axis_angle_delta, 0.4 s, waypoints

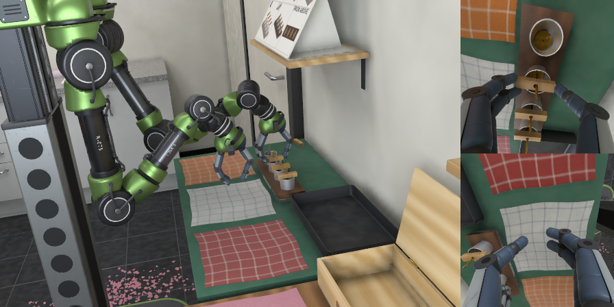R 424 -147 117, 3 0 -100, -100 4 -3, 29, tips 0 -24 146, 12 22 147, -12 22 147. L 591 47 82, 0 0 -100, 100 8 0, 54, tips 0 36 145, 12 -39 147, -12 -33 147. Base. Camera 260 -1405 695, 12 92 -37, 98 -16 -10

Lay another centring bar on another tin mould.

right position: 0.0 0.0 0.0; gripper: 2.9; thumb: 0.0 -0.1 0.0; index: 0.0 0.0 0.0; middle: 0.0 0.0 0.0
left position: 0.0 0.0 0.0; rotation: 0.95 0.32 0.02 0.3; gripper: 6.0; thumb: 0.0 0.3 0.0; index: 0.0 -0.3 0.0; middle: 0.0 -0.3 0.0
base: -0.1 0.0 0.0
